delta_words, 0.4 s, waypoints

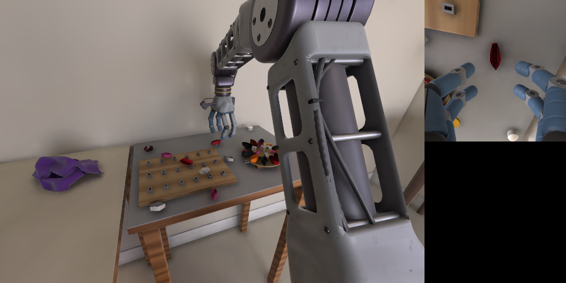R 38 292 629, 0 100 1, -53 -1 85, 53, tips 18 -35 147, 18 35 147, -18 35 147, -18 -35 146. Base. Head -19 28. Camera 344, 0 47 88, 100 0 0

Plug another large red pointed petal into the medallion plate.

R down 2 near 1 tipaway 0 close 9t500506500i500494500m500494500r500506500 B500500500
